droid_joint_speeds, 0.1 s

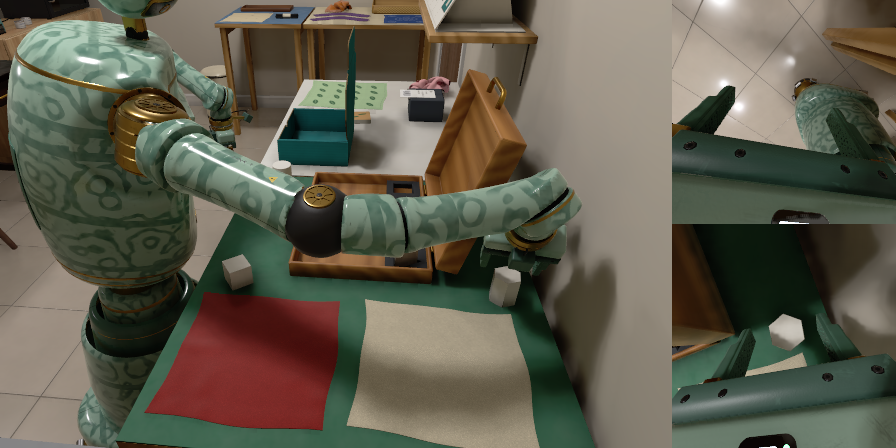R joints 88 61 -65 51 133 -95 -36, 620 -511 861, 30 38 -87, 78 -63 -1, 74. L joints 32 89 -55 136 83 -77 75, 310 363 714, 0 0 -100, 0 -100 0, 110. Torso joints 199. Base. Camera 110 -955 1360, 32 76 -56, 92 -40 -1

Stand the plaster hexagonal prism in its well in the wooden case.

[-0.17, -0.11, 0.03, -0.13, -0.09, 0.21, -0.16, 0.33, 0.00, -0.01, 0.00, -0.01, 0.01, -0.01, 0.00, 0.00, 0.000, 0.000, 0.000, 0.00]
